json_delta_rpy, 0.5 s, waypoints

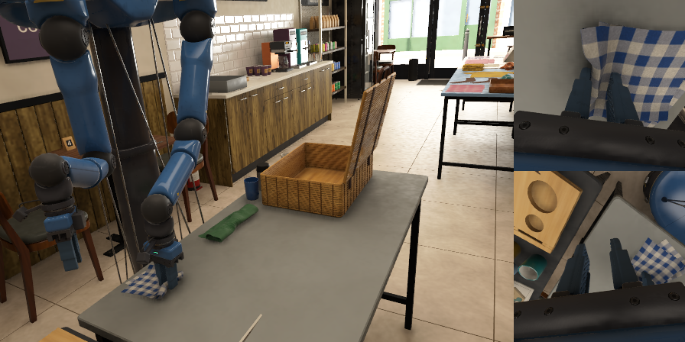R 316 -396 967, 13 -5 -99, -85 50 -14, 29. L 358 -188 814, -2 -1 -100, -96 -29 3, 23. Base. Camera 1214 -612 1451, -69 64 -34, 69 72 -7

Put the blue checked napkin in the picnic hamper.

{"right": {"position": {"x": 0.3, "y": -0.3, "z": -0.2}}, "left": {"position": {"x": -7.8, "y": -1.5, "z": -2.0}, "grip": 0.02}, "base": {"forward": 0.0, "left": 0.1, "turn_left": 0.0}}
